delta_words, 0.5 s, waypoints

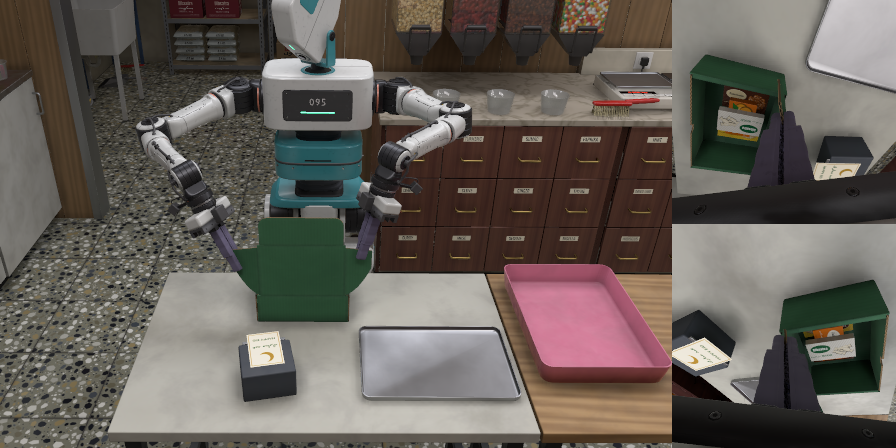R -242 913 1370, 45 87 -22, 43 1 90, 2. L 68 871 1362, -28 95 -14, 42 -1 -91, 2. Base. Camera 1072, 0 50 87, 100 -1 0

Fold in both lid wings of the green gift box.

R right 21 away 25 cw 29 close 2 L left 15 away 17 ccw 30 close 2
